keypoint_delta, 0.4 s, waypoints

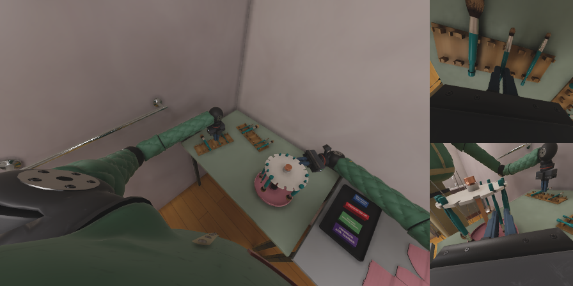R 418 642 403, -100 3 -6, -6 0 100, 12. L 7 747 662, 2 100 -2, 88 -1 48, 8. Base. Camera 1565, 0 77 64, 100 0 0

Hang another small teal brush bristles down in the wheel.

R482447563528606501528606501 L506459420552483449569483442
